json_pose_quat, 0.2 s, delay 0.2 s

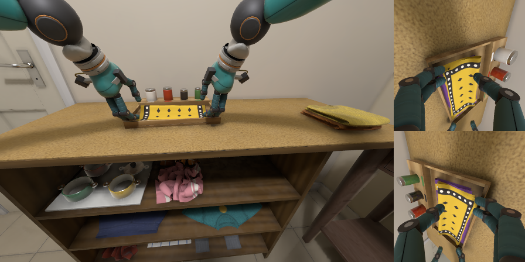R 625 -33 911, 49 29 -82, -78 -28 -56, 55, tips 0 -37 146, 12 36 147, -12 33 147. L 607 198 910, 57 -15 -81, 81 -4 58, 52, tips 0 35 146, 12 -34 147, -12 -34 147. Base. Head 0 29. Camera 199 0 1043, 88 0 -48, 0 -100 0
{"right": {"position": [0.625, -0.033, 0.911], "rotation": [0.269, -0.789, 0.538, -0.126], "gripper": 0.055, "thumb": [0.000, -0.037, 0.146], "index": [0.012, 0.036, 0.147], "middle": [-0.012, 0.033, 0.147]}, "left": {"position": [0.607, 0.198, 0.910], "rotation": [0.259, 0.701, 0.643, 0.168], "gripper": 0.052, "thumb": [0.000, 0.035, 0.146], "index": [0.012, -0.034, 0.147], "middle": [-0.012, -0.034, 0.147]}, "base": [0.000, 0.000, 0.000], "head": [-0.002, 0.499]}

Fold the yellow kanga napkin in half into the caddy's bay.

{"right": {"position": [0.597, -0.047, 0.941], "rotation": [0.267, -0.791, 0.538, -0.119], "gripper": 0.060, "thumb": [0.000, -0.039, 0.146], "index": [0.012, 0.037, 0.147], "middle": [-0.012, 0.039, 0.147]}, "left": {"position": [0.575, 0.203, 0.942], "rotation": [0.252, 0.703, 0.646, 0.159], "gripper": 0.060, "thumb": [0.000, 0.039, 0.146], "index": [0.012, -0.038, 0.146], "middle": [-0.012, -0.038, 0.147]}, "head": [-0.002, 0.497]}
